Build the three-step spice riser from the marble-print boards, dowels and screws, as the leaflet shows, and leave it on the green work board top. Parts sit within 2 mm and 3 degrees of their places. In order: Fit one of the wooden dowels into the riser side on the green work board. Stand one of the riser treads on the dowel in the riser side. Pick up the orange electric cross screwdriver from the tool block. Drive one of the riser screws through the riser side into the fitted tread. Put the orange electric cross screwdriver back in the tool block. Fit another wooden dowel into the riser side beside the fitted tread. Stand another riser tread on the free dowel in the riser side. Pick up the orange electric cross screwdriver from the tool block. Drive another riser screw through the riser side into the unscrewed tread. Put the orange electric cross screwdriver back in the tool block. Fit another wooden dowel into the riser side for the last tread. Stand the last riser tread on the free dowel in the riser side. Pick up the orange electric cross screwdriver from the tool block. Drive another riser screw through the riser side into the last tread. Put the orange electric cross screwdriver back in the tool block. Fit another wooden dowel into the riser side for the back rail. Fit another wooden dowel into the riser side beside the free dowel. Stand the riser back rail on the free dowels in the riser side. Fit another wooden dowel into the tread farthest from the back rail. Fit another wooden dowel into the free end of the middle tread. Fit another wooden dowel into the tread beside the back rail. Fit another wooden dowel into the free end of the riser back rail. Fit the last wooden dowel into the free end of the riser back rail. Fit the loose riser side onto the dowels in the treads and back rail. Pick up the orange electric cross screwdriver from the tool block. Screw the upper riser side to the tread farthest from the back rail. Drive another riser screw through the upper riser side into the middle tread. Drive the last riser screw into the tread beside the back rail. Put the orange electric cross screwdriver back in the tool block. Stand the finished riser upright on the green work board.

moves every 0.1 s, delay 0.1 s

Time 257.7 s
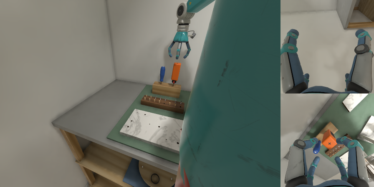C530 R558532415500600500463500407065t500461623i539500623m500539623r461500623e580454349 L396555241485501599568572509126t500586615i586500615m500414615r414500615e410509131 E441530

R500499500
hold
hold
R501502499
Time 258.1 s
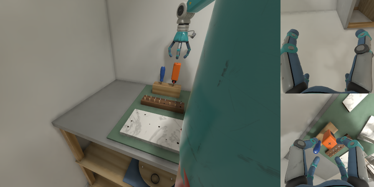C530 R558532415500600500463500407065t500461623i539500623m500539623r461500623e580454350 L396555241485501599568572509126t500586615i586500615m500414615r414500615e410509131 E441530

R501506498
R502512496500501500500
R502517496
R502523496500501500500
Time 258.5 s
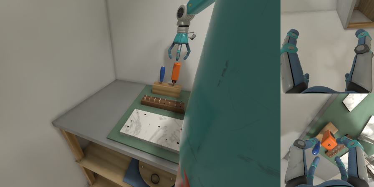C530 R558535414500600500463500407065t500461623i539500623m500539623r461500623e580455350 L396555241485501599568572509126t500586615i586500615m500414615r414500615e410509131 E441530

R502528497
R502531498
R501532500
R500530500e496521506
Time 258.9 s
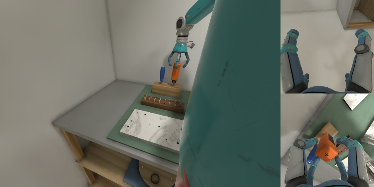C530 R559547413500600500462500408065t500461623i539500623m500539623r461500623e578459351 L396555241486501599568572509126t500586615i586500615m500414615r414500615e410509131 E441530

R500526500e496519505
R502518500
R500509500
R500504499
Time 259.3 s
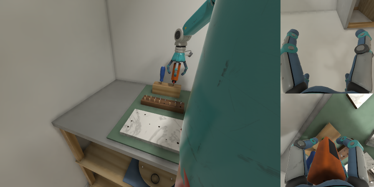C530 R559558413500600500462500408065t500461623i539500623m500539623r461500623e576466353 L396555241486501599568572509126t500586615i586500615m500414615r414500615e409509131 E441530

hold
R501499500
hold
hold
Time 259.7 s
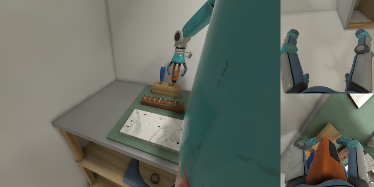C530 R559560413500600500462500408065t500461623i539500623m500539623r461500623e576467354 L396555241485501599568572509126t500586615i586500615m500414615r414500615e410509131 E441530

R500501500
R500503500
R501505500
R501505499
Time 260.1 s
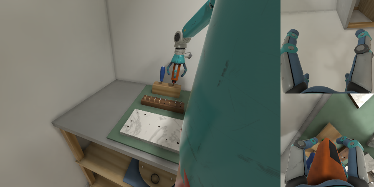C530 R558561413500600500462500408065t500461623i539500623m500539623r461500623e575468354 L396555241485501599568572509126t500586615i586500615m500414615r414500615e410509131 E441530

R500505499
R500499499
hold
hold
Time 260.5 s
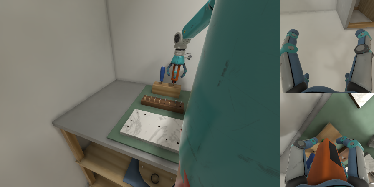C530 R559561413500600500462500408065t500461623i539500623m500539623r461500623e575468354 L396555241485501599568572510126t500586615i586500615m500414615r414500615e410509131 E441530

hold
R501499499
hold
Rt500503500i497500500m500497500r503500500
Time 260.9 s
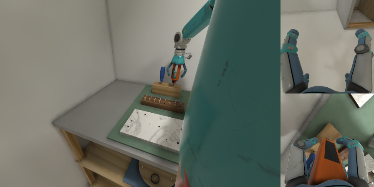C530 R559561413500600500462500408065t500461623i539500623m500539623r461500623e575468354 L396555241486501599568572510126t500586615i586500615m500414615r414500615e410509131 E441530

Rt500505500i495500500m500495500r505500500
Rt500505500
Rt500505500i495500500m500495500r505500500
Rt500505500i495500500m500495500r505500500
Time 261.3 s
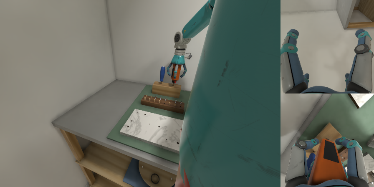C530 R559561413500600500462500408058t500464623i536500623m500536623r465500623e575468354 L396555241486501599568572510126t500586615i586500615m500414615r414500615e410509131 E441530

Rt500505500i495500500m500495500r505500500
Rt500505500i495500500m500495500r505500500
Rt500505500i495500500m500495500r505500500
Rt500500499i495500500m500495500r505500500
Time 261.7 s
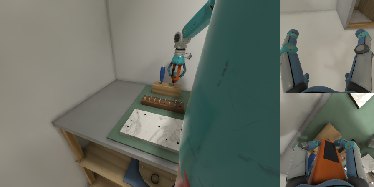C530 R559561413500600500462500408048t500470623i530500623m500531623r470500623e575468354 L396555241485501599568572509126t500586615i586500615m500414615r414500615e410509131 E441530

Rt500499500i495500500m500495500r499500500
Ri499500500m500495500r499500500
Rt500516494i480500491m500480491r522500491
Rt500532484i461500474m500461474r542500474
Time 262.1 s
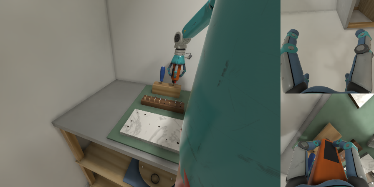C530 R559561413500600500462500408044t500469623i527500623m500526624r470500623e575468354 L396555241485501599568572510126t500586615i586500615m500414615r414500615e410509131 E441530

Rt500541471i451500454m500452453r550500454
Rt500539472m500453455r549500455
R500493499i453500456r548500456
R500486499
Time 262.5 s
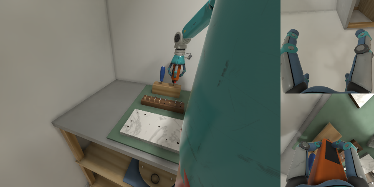C530 R559561413500600500462500408037t500474622i524500622m500524622r474500622e575468354 L396555241485501599568572509126t500586615i586500615m500414615r414500615e410509131 E441530

R501475500
R501464500
R500460499
R500461499
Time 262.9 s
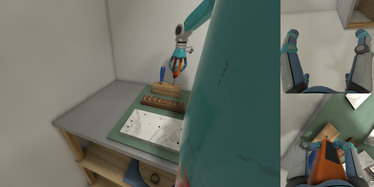C530 R559550413500600500462500408037t500474622i524500622m500524622r474500622e577463352 L396555241485501599568572509126t500586615i586500615m500414615r414500615e410509131 E441530

R500468499
R500476500
R500486500
hold
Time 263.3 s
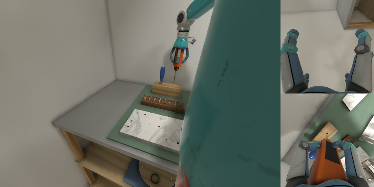C530 R558539413500600500462500408037t500474622i524500622m500524622r474500622e580456350 L396555241485501599568572509126t500586615i586500615m500414615r414500615e409509131 E441530

R501497499
hold
R500498499
R496499495500497501500
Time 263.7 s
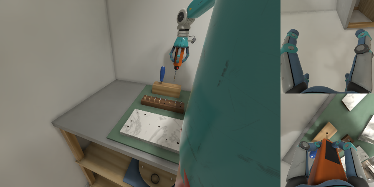C530 R559538413500600500462500408037t500474622i524500622m500524622r474500622e580456349 L396555241485501599568572509126t500586615i586500615m500414615r414500615e410509131 E441530

R490500489500492501500
R481501480500483500500
R471503470500475500500
R466504465500472500500
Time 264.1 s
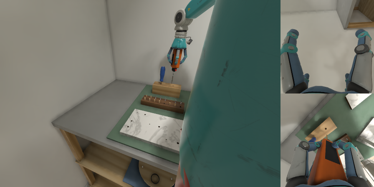C530 R552540407500600500480500402037t500474622i524500622m500524622r474500622e581454348 L396555241485501599568572509126t500586615i586500615m500414615r414500615e409509131 E441530

R465505464500471500500
R465505464500470500500
R467504466500472500500
R475503474500479500500
